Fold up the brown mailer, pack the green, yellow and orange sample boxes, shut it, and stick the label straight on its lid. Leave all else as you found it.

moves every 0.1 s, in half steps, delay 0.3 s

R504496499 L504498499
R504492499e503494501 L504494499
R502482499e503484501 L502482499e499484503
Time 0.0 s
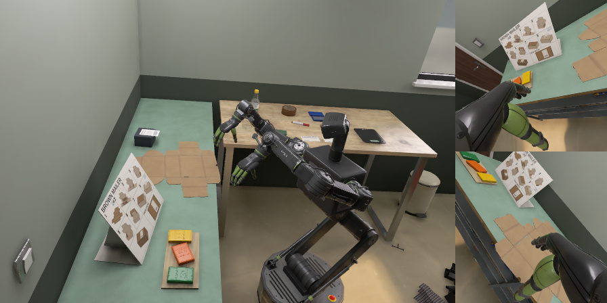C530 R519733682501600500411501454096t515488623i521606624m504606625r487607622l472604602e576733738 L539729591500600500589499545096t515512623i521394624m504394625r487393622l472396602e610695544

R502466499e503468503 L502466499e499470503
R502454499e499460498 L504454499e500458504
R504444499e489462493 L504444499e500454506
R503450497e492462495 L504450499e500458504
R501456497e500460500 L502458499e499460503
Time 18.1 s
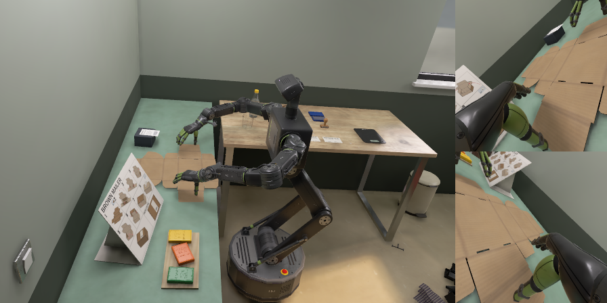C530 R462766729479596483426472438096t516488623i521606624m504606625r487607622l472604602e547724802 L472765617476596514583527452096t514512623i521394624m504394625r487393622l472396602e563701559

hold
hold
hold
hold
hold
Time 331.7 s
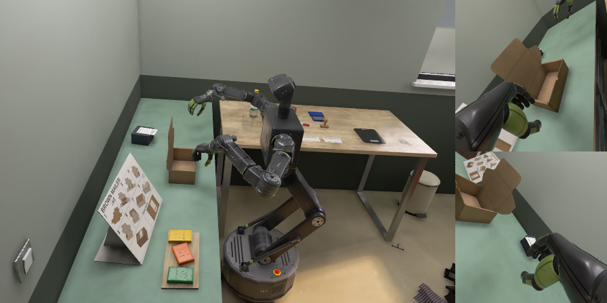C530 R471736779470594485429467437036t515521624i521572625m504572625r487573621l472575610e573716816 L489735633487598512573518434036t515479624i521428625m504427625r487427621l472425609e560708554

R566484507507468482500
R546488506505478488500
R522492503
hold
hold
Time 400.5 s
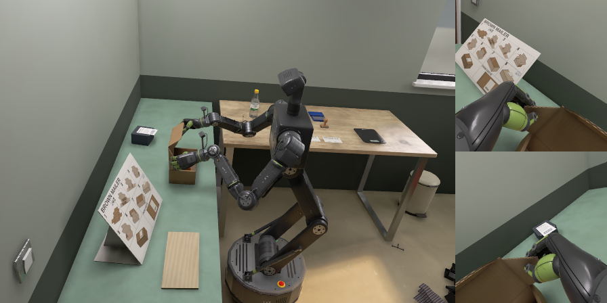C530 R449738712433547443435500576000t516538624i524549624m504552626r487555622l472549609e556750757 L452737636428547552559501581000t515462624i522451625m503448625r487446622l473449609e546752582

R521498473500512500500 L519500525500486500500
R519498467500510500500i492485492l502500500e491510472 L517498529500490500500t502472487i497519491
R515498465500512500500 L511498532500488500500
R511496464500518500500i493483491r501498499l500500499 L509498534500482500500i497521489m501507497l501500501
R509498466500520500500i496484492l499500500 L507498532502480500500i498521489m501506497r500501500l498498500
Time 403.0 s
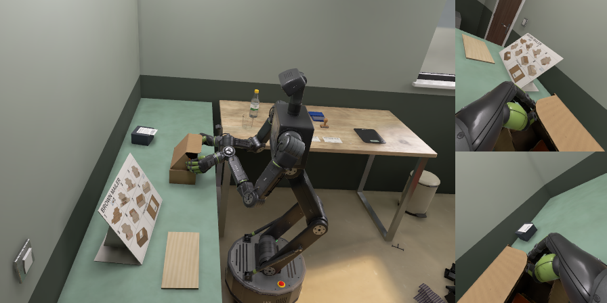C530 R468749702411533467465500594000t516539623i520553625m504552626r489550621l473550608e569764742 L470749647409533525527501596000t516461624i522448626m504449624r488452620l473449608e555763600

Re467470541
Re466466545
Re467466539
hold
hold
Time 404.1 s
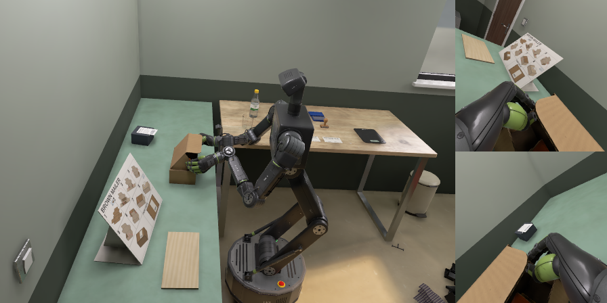C530 R468750703412533468465500594000t516539623i520553624m506553625r488549620l473550608e562756752 L470749647409533526528500596000t516462624i521447626m504448625r488452620l472449608e556763599

L524492493500504500500t499523500i500478498m500480500r500476501l498473501
Rt501526487i499485494m499488494 L541484485500508500500t500526500i500467495m500472500r500471501l500463499e517502465
L549476472498512500500t500519500i499478499m500481501r500480501l500480500e520498447
L540470449492516492500i499490500m500486500r499487500l500490499e516488427
L526466429483520485500i499501502m500495500r499494500e505474414
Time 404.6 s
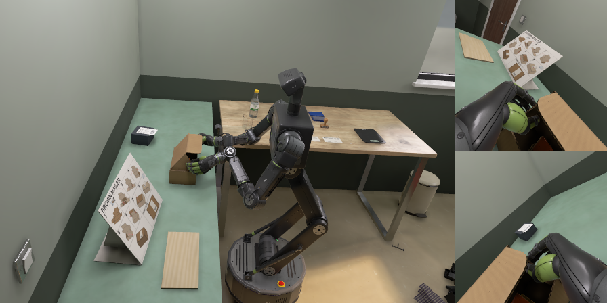C530 R468750702412533467465500594000t516539623i520552624m506552625r488549620l473550608e562756752 L473749647411534530532500595032t515478625i522429625m504433625r488433621l472428610e558763595

Rt501527487i503487494m499491495 L514460435479522481500i500503501e491466418
L504458454479524481500r500498500
L493456482479524481500
L484456503481526483500
L480454513481526483500
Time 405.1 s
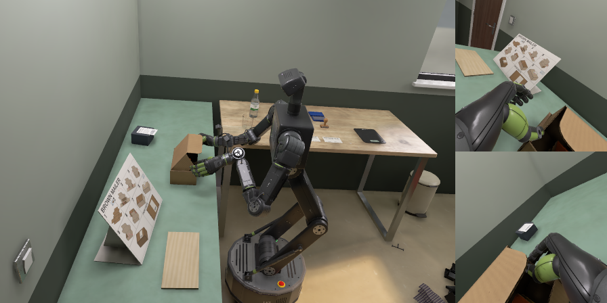C530 R468749702412533467465500594000t516539623i519552625m505551625r488549620l473550608e562756752 L481741633422548539548506587063t515492624i521414625m504415625r487415622l472412609e558756575

L480454515481526483500
Rt498527487m500490495 L478454515481526483500e440452502
L478456515481526483500e442450504
L481458517481524483500e444450510
L481462523483526483500
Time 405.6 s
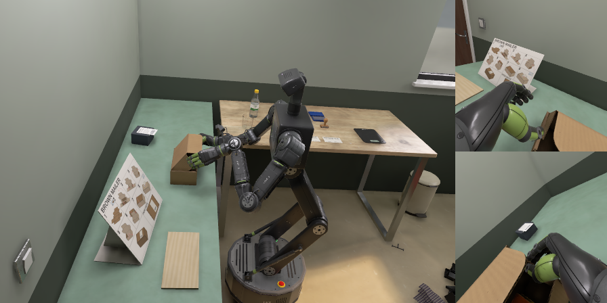C530 R468750702412534467465500594000t517539623i521552625m505551625r488549620l473550608e562756752 L477730635442567546569511572062t515492624i521414625m504415625r487414622l472412609e543745574

L483478537483526483500
L484494551481526483500
L484502559481526485500
L484502561483526485500
L484502561483524483500
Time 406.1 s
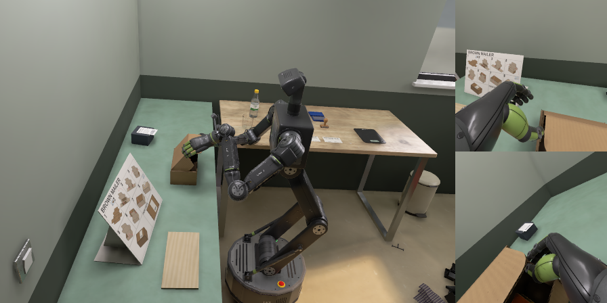C530 R468750702412534467465500594000t516539623i521552625m504551625r488549620l473550608e562756752 L472723642466583544586508551062t515492624i521414625m504415625r487414622l472412609e530734580

Rt497527487r500498499 L484502561481524483500
L484504561481526485500
L484504561483526485500e472460547
L486504559483526483500e469444541
L486502559481524483500e471432537
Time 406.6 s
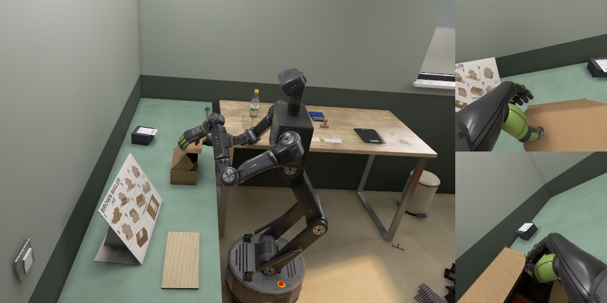C530 R468750702412534467465500594000t516539623i521552625m504551625r488549620l473550608e562756752 L469724656488593535595501530062t515492624i521414625m504415625r487414622l472412609e522727591

L484502561481524485500e473422541
L486508557485524484500e481432541
Rt496526487m501489494 L497536538492514490500e495480526
L509562518
L512564506
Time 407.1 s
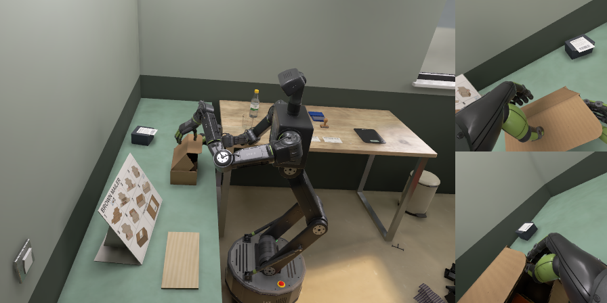C530 R468750702412534467465500593000t516539623i521552624m504551625r488549620l473550608e562756752 L464727674513598517599486505062t515492624i521414625m504415625r487414622l472412609e513707606

L510546502
Rm499490495 L506526502
hold
Lt500495501
Ri499488495m501489494l496500501 Lt501494501
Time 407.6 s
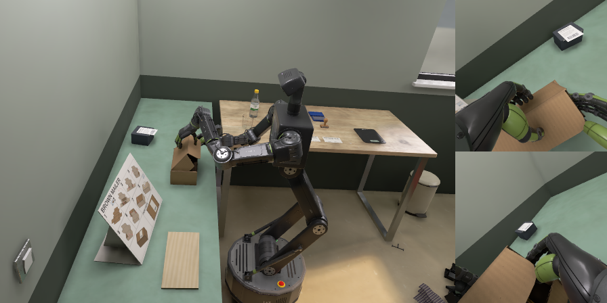C530 R468750702412534466464500593000t515538623i521551624m506551625r488549620l475550608e562756752 L466738679516598515599483501066t515495624i521414625m504415625r487414622l472412609e514713606

Rt498521491i499491496m501492495l497500501 Lt501493501
R504498498498502498500t499507498i500497499m501497499r500499500l499500500 Lt501492501
R506500500498504498500t500499500i500501500m500501500r500501500l499502500
R506500500500504496500t500497500i500503500m500504500r500504500l499503500 Lt501491501
R508496502t500496499i500505500m500506500r500506500l499503500 Lt502489500
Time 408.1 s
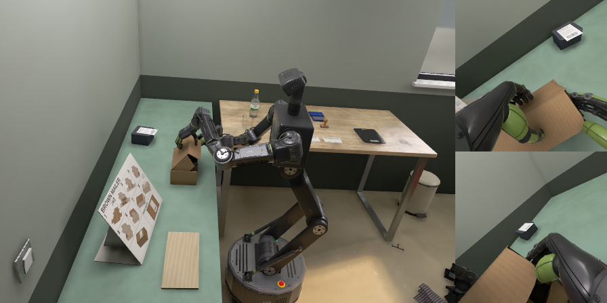C530 R468751702412533467464500593000t514537624i521552624m503551625r488549620l475550609e563756752 L466739679517597515598483501066t514496624i521414625m504415625r487414622l472412609e514713607

R514492504t501484500i500516500m500521501r500515501l496526501
R524486507t502480500i500516501m501516500r500519501l497522501 Lt502488500
R539480517500492500500t503480500i500515501r500516501l498514500e521486543 Lt502487500
R545474530500482500500t503486499m501505499r500510501l499506499
R534460557500474498500t503492499
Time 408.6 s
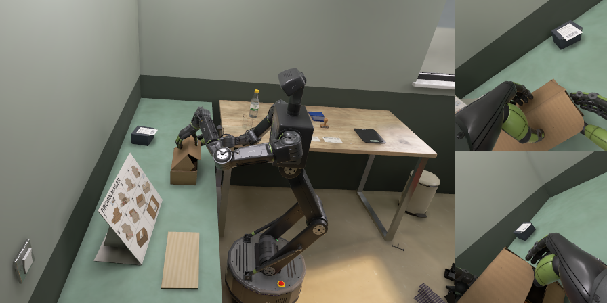C530 R470750703412534468466500594019t513528624i521561625m503563626r488559621l474564610e563757752 L466739679517597514598483501064t515494624i521414625m504414625r487414622l472412609e514713607

R517450577500472498500l500503500e544414619
R503448580500472500500t501502501e542394615 Lt501493500
R496456568500474500500t499509501 Lm500502501
R497472538500484500500t499510501
R500490512t499508501 Lt501495501
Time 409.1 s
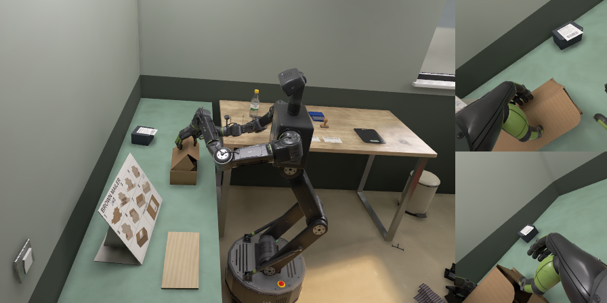C530 R478740718421534449446500584047t516510623i521572626m504572625r488572622l473575609e575739779 L466740679516598514599484501060t515489624i521414625m504413625r487414622l472412609e514713606

Lm500503500
Lt500496500
Rt500501500 Lt500497500
Lt500499499i500503500m500502500r500502500l500503500
L506504492500496504500m500501500r500506500l500506500
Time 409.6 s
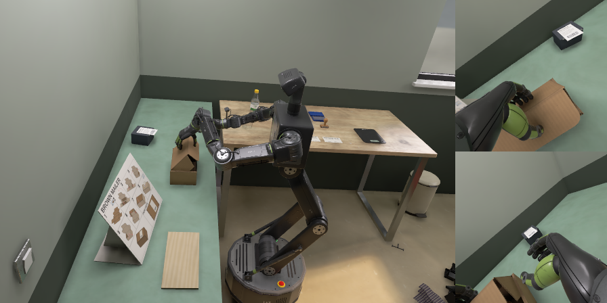C530 R478736724425534443440500580037t515520625i521572626m504572625r488572622l473575609e579731786 L466740679516598514599484501060t516489625i521414625m504414625r487414622l472412609e514713606

L510508486500490510500t500493499i500504500m500502500
R502498496 L512512486499490518500m500503500l500504500
L512514490499494524500t499491500r500501500
L510516492499496528500t498492500i500503500m500504500l500502500
L508516494497498530500r500501500
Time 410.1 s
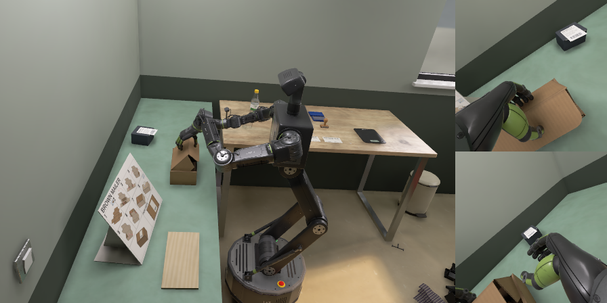C530 R478737724425534444440500580036t515521625i521572626m504572625r488572622l473575609e579731786 L467741678507599514600492506058t516489624i521417625m504415625r488417622l472418609e515715604

L506516494497500530500i500503500m500503500r500502500l500502500
L504516496499500530500t498494500i500504500m500504500r500501500l500502500e507514484
L506514496499498528500i500504500l500503500
L508514496499498528500t499494500r500501500
L510520498499500528500t499493499i500504499m500503499l500503500
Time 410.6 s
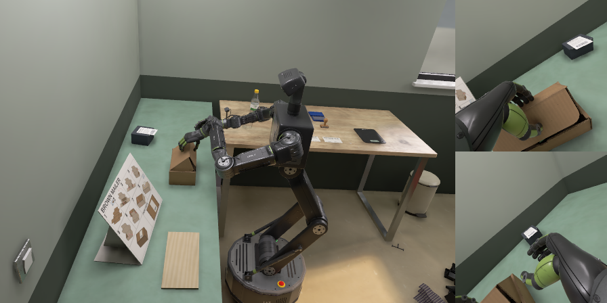C530 R478737723425534444440500580036t515521625i521572626m504572625r488572622l473575609e579731786 L468745677480597513598519506050t515485624i521420625m504418625r488419622l473420609e517720599

L512522498497500528500
L512522498499500526500t500494499i500504500m500504500r500501500l500502500
L514522498499500524500
L514522498499498522500
L514524498499498520500m500503499r500501500
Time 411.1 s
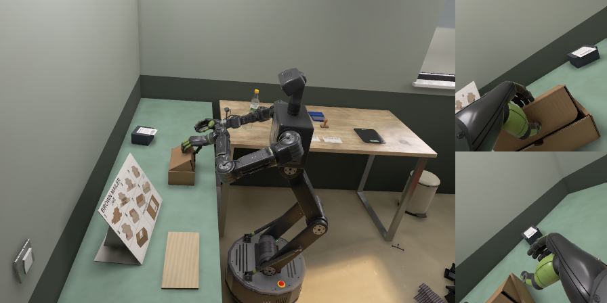C530 R478737723425534444440500580036t515521625i521572626m504572625r488572622l473575609e579731786 L469749677457590511590543506044t515481624i521423625m504421625r488420622l473424609e520726597

L510516498500500514500
hold
hold
L500496494502500486500e492486496
L498492494501502472500t500498500i500502500m500502500
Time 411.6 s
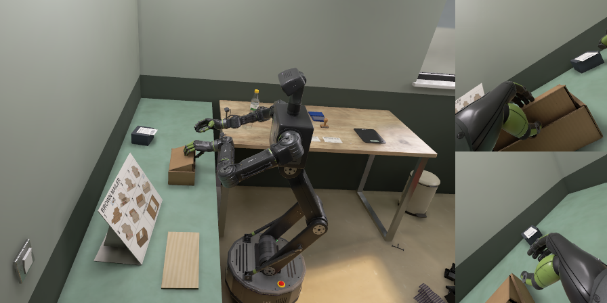C530 R477737723425534444440500580036t515521625i521572626m504572625r488572622l473575609e579731786 L471753677444582510583555506045t515481624i521422626m504420625r488420622l473424609e522730597

L502492494501502468500t500501500i500499500m500499500r500499500
L508496496503500470500t500502500i500497500m500497500r500497500l500497500
L510500496503500468500t500505500i500495500m500496500r500494500l500495500
L510502498503500468500t500513500i500488500m499490500r500489500l500485500
L512502498503500470500i499489499m499490500l500488500
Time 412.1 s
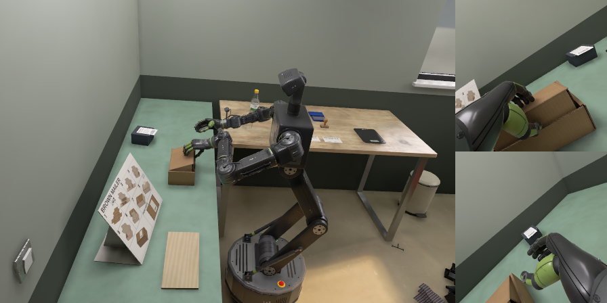C530 R478737724425534444440500580036t515521625i521572626m504572625r488572622l473575609e579731786 L472752677463592512593537505048t515482624i522421626m505417625r488420622l473424609e520727596

L512504498501500472500i499493499m499491500r500495500l500493500
L510510498501498478500i500499500m499495500l500497499
L510514500501498484500i500501500
L510518498502500490500t500501500r500502500e502502500
L510518498i500501500m499502501
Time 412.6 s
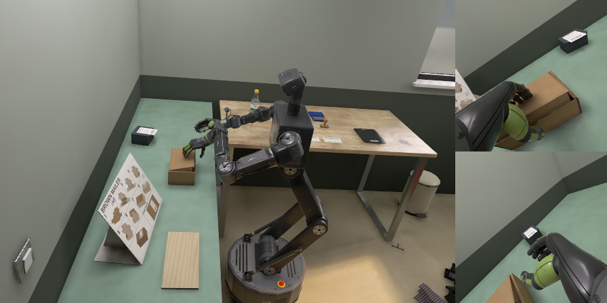C530 R478737723425534444440500580036t515521625i521572626m504572625r488572622l473575609e579731786 L475754677488598513599511506073t515495624i521409625m504405625r488409622l473410609e520726598

L508518498500500504500m499504501
L508518498500500506500m500505501
L506512498500500504500m500507500
L504510498m500508500
L502514498m500509500
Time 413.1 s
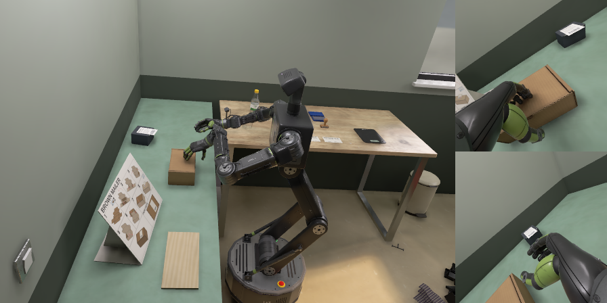C530 R478737723425534444440500580036t515521625i521572626m504572625r488572622l473575609e579731786 L477758677489598514599510506074t515496624i521411625m503402625r488410622l473410609e521727597

L502516498m500510501
L504518498m500510501r500499500
Lm500511501
Lm500512501r500498500
Lm500513501
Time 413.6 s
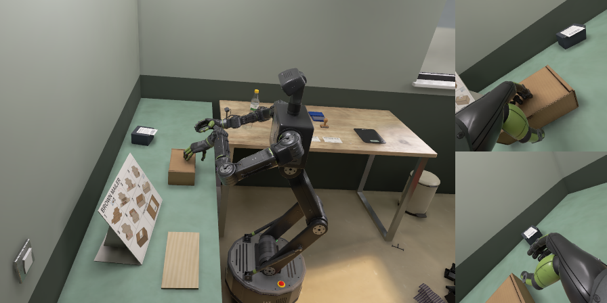C530 R478737723425534444440500580036t515521625i521572626m504572625r488572622l473575609e579731786 L477758677487598513599513506074t515496624i521411625m504403624r488411622l473409609e521728597

Lm500514501
Lm500514502r499498500
Lm500514502r499499500
Rt500496501i500505501m500502501r500500499 Lm500515502r500501500
Rt500486502i501516502m500511502r500487493l501494499 Lm500515501
Rt500475501i502523501m501523502r501473477l504477490 Lm500516501
Rt500472498i503527498m502528500r502469458l506466472
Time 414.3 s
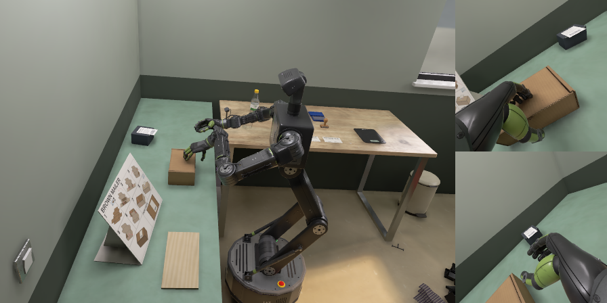C530 R478737723425534444440500580037t515521625i521573626m504573625r488572622l473575609e579731786 L476758677486598513599514506073t515496624i521411625m504405625r487409622l473409609e521728597

Rt500479497m502524498r502481454l505472458 Lm500516500
Ri501510497r501493471l501487463 Lm500517500
Rl501497480
Rr500500498 Lm500517500
R500498498t500506501i500499500m500496500r500501496l501500496 L510516500t500496500i500504500m500514500r500504500l500503501
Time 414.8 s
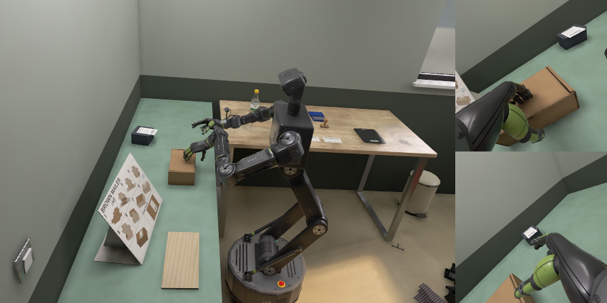C530 R478737723425534444440500580096t515489623i524604625m506605626r490540571l479539569e579731786 L476758677486598513599514506072t515496624i521411625m504406625r488410622l473409609e521728597

R482498507512498500500t500517502i500491500m500488500 L510506500t500487500i500512500m500515500r500512500l500512501
R460498515526496501500t500517501m500488500 L510492500i500512500m500513500r500512500
R449498522534496501500t500513500m500488500 L506468498t500488500i500512500m500512500r500512500l499509499
R447498522536496501500t500511500i500493499m500488500 L502442498t500490500i500512500m500512500r500512500l499507499
R449498520536496503500t500515500i500490499m500488500 L495444484500510502500t500491500i500512500m500512500r500512500l500509499e489470482
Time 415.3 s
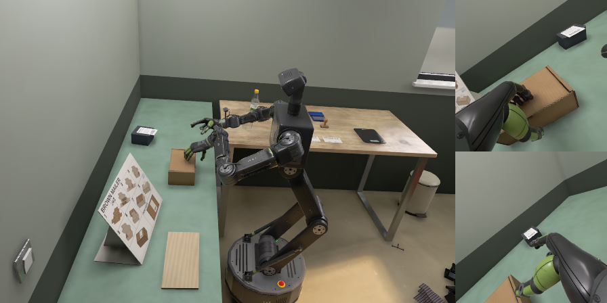C530 R473737725426539446439493579079t515501625i523593627m506597625r490540566l479539560e576730785 L477758677488598513599512505053t515486624i521420625m504416625r488420622l473420610e521728597

R449498520536496503500t500516500i500489500m500488500 L487466468500524506500t500491500i500505500m500512500r500505500l500505500e498476450
R449500520536496501500i500488500m500488500 L481478459500530508500t500497500i500505500m500505500r500504500l500505500e508484434
R449500518536496501500t500509500i500488500m500488500 L481480457500532508500t500497500m500505500r500502500l500504500e514486433
R449498520536498503500t500501500i500488500m500488500 L481480459500532510500t500499500i500502500m500501500e518488435
R449500522536498503500t500502500i500495500m500495500 L481482459500532510500t501491498i500505499m500504499e520488437
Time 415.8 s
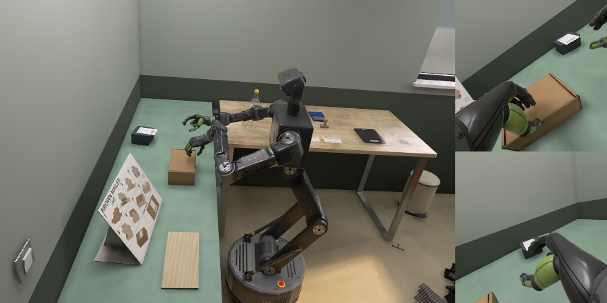C530 R458738732427555459436467569044t515521624i523580625m506579625r490540566l479539560e567729783 L474748672487598515599514491026t515474624i521433626m504432625r488432622l473429609e520722589

R449502522536496501500t500502500i500495500m500496500 L483484461500532508500t500498500i500501500m500501500e520484439
R449500522536496501500t500505499i500498499m500498499r500500499 L483482459502532508500t501492498i500504499m500503499
R449500520536496503500t500501500i500497500m500498500r500500499 L483482459502532508500t499502501i500498500m500501500
R449500520534496503500t500506499i500497499m500497499l500500499 L483482459500532508500
R449500520534496503500t500499500i500499500m500500501r500500501l500501500e461488481 L481482459500532508500
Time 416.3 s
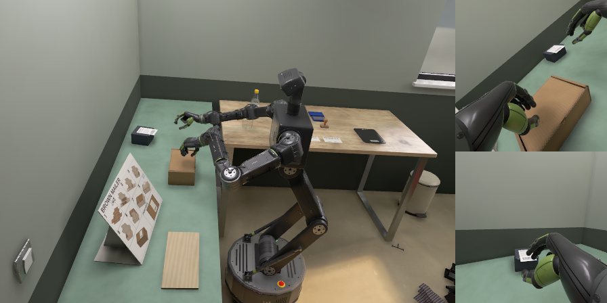C530 R443740739428565477434445551028t515526624i523569625m506568625r490540566l479539560e558726780 L468743662484597519590522462018t515469624i521437625m504435625r488435622l473433609e525717572

R449502520536496501500l500500501 L481482459500532508500
R449502522536498501500l500500501 L481482459500532510500t500501500
R449502520534498503500 L481482459500532510500
R451502520534496503500r500500499 L481482459500532508500
R453506520534496503500 L481480459500532508500
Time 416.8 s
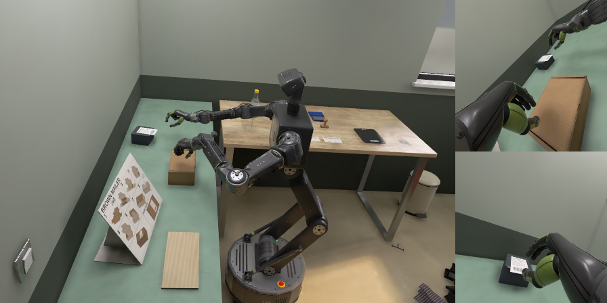C530 R428741746427569496433431528026t515527624i523567625m506567626r490540567l479539560e548724775 L463739651483596524572529437020t515471624i521436625m504436625r488435622l473433609e530712561

R468534513524498507500 L483482461500532508500
R490570504510500514500e498562452 L483484463500530508500
R504566500502500512500e507558462 L489488474500522506500
R506528500 L498492490500510504500
R504502500
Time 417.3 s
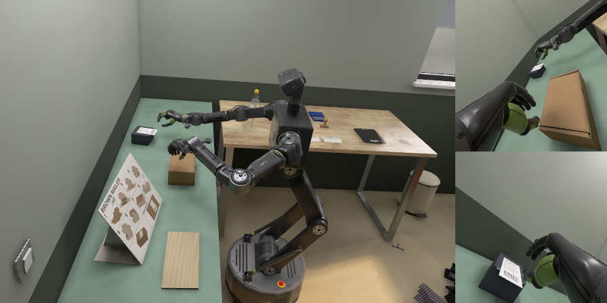C530 R417749750423563511437423508026t515526624i523567625m506567626r490540566l479539560e543729765 L457734640484594529549533420020t515471624i521436625m504436625r488435622l473433609e532710559

hold
hold
hold
hold
R504494500
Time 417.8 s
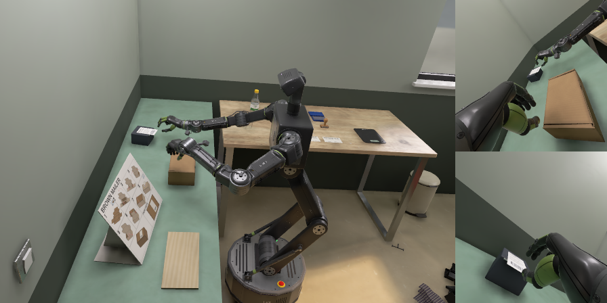C530 R418753750422562510439421508026t515526624i523567625m506567626r490540566l479539560e543733763 L456733639484594530545534418020t515471624i521436625m504436625r488435622l473433609e532711559

L504498500
hold
hold
R492512506500500504500
R484530513500500508500 L502498500
R484544511500500508500
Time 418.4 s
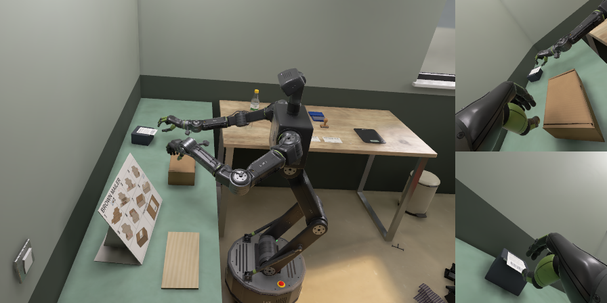C530 R418753750422562510439421508026t515526624i523567625m506567626r490540566l479539560e544732764 L456734639484594530545534418020t515471624i521436625m504436625r488435622l473433609e532711559

R484540505
R476526501
R466510501
R466504501
R474494503
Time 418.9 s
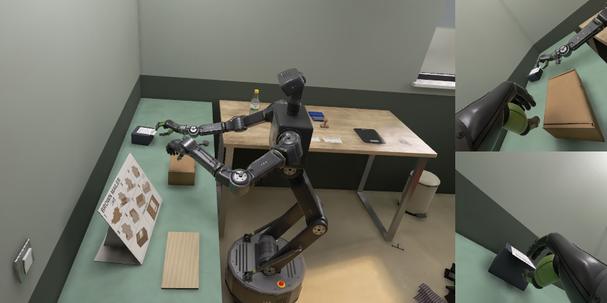C530 R412763753419558511443418508026t515526624i523567625m506567626r490540566l479539560e538736753 L456734639484594530545534418020t515471624i521436625m504436625r488435622l473433609e532711559

R488490504500500502500
R500492502
R506494500500500500500
hold
hold
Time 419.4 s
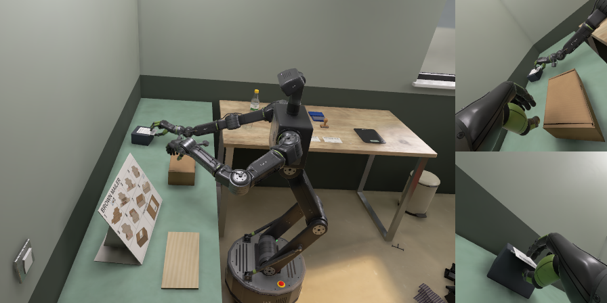C530 R405763753418557511444418508026t515526624i523567625m506567626r490540566l479539560e529728744 L456734639484594530545534418020t515471624i521436625m504436625r488435622l473433609e532711559

hold
hold
R508496498
hold
R508496500
hold
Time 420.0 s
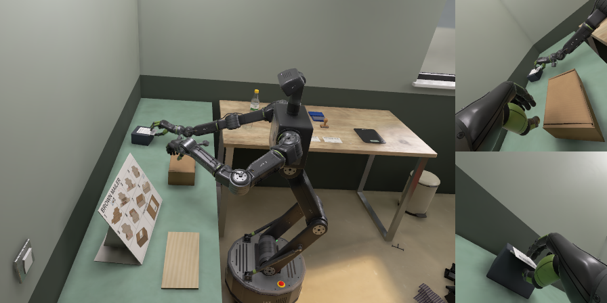C530 R406763753419557510443418507026t515526624i523567625m506567626r490540566l479539560e529729744 L456734639484594530545534418020t515471624i521436625m504436625r488435622l473433609e532711559

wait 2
Rt500504501i500497501m500494500
hold
Rt500504500i500496500m500494499
Rt500506500i500494500m500494500
Rt500506500i500494500m500494500
